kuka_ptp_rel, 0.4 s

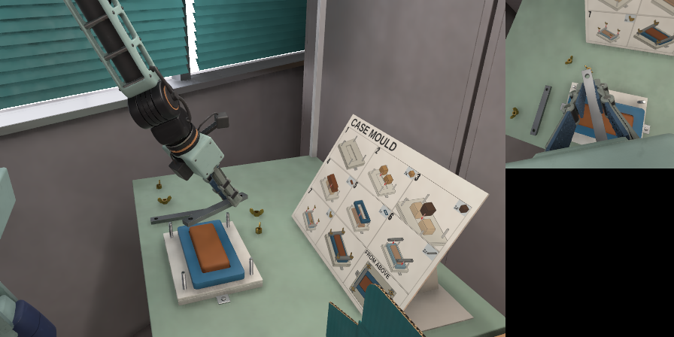R joints -3 26 -7 130 -70 -19 -134, 531 51 140, 50 24 -83, 44 -90 0, 19. Torso joints 394. Base. Camera 341 -709 568, 28 86 -42, 95 -31 -1

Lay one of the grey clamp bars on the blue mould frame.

PTP_REL {A1 -2.81, A2 0.12, A3 -8.89, A4 4.77, A5 18.31, A6 -1.98, A7 -8.94}
GRIP(0.1)
